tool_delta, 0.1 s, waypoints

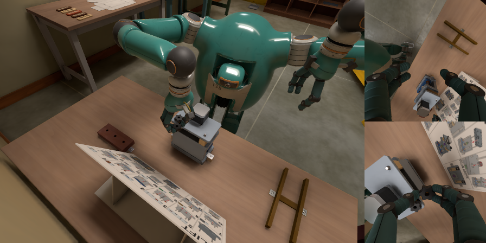R 11 464 386, 0 100 0, -89 0 -45, 22, tips 0 -19 145, 12 21 146, -12 19 147. L 384 350 422, -1 100 0, -12 0 -99, 60, tips 0 39 145, 12 -38 146, -12 -38 146. Base. Camera 682, 4 75 66, 100 -6 0

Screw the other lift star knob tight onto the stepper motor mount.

R532442470500500456486t500512495i500490497m500489496 L499500500500500501499t500500499i500500500m500500500 B500500500
